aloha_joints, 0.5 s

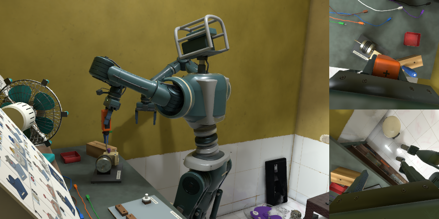R joints 120 19 -128 106 -67 58 -50, 421 -78 1037, 1 1 -100, -86 -50 -2, 95. L joints 122 42 -122 115 -89 84 -53, 439 236 1097, 18 30 -94, 86 -50 0, 42. Torso joints 483. Base. Camera -603 1240 1440, 55 -81 -19, -83 -56 3
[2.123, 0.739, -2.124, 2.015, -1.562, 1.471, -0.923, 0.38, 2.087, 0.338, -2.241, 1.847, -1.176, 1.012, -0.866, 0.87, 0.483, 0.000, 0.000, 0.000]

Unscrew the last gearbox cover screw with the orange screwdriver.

[2.106, 0.744, -2.139, 2.016, -1.583, 1.451, -0.917, 0.29, 2.085, 0.336, -2.238, 1.838, -1.172, 1.017, -0.872, 0.87, 0.482, 0.000, 0.000, 0.000]
